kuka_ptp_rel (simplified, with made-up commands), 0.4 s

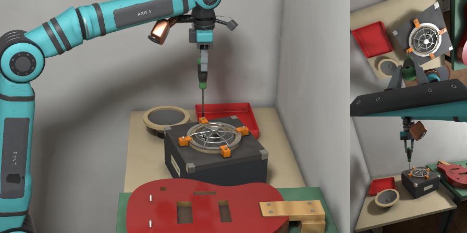R joints 15 5 78 0 97 -159, 681 -171 1110, 0 0 -100, -59 -81 0, 31. Base. Camera -357 -1456 1814, 52 72 -47, 81 -59 -2

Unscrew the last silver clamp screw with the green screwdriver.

PTP_REL {A1 0.08, A2 -0.10, A3 0.11, A4 0.04, A5 0.02, A6 46.73}
GRIP(0.1)
